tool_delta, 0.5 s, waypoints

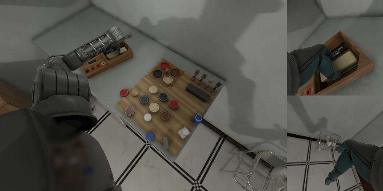R 342 571 -440, 0 100 0, 95 0 31, 96, tips 15 -12 123, 21 106 124, 4 106 125, -13 107 122. L -190 683 677, 1 100 -9, 56 -8 -83, 25, tips 16 -19 125, 16 -74 126, 6 -45 62, -10 -43 55. Base. Head 72 64. Camera 1500, 0 90 44, 100 0 0

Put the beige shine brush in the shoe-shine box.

R500500500 L501498511500500500485t501480495i502521495m500500500r500500500 B500500500 E499500
